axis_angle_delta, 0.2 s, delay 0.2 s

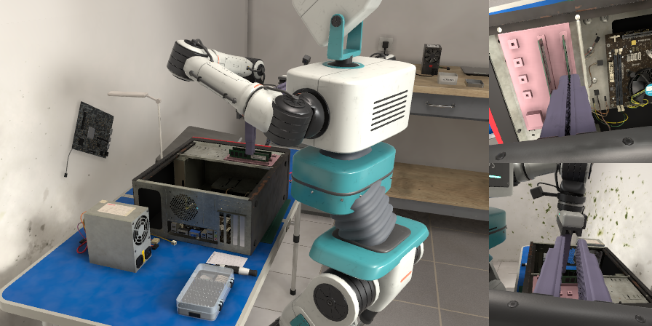R 446 -224 353, -23 97 0, 97 23 0, 16. L 393 -23 208, -1 0 -100, -39 92 1, 2. Base. Camera -555 1032 739, 63 -68 -38, -73 -68 1

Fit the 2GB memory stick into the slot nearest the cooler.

right position: 0.0 0.0 0.0
left position: -0.1 1.1 3.2; rotation: -0.71 0.25 -0.66 0.2; gripper: 0.0
base: 0.0 0.0 0.0
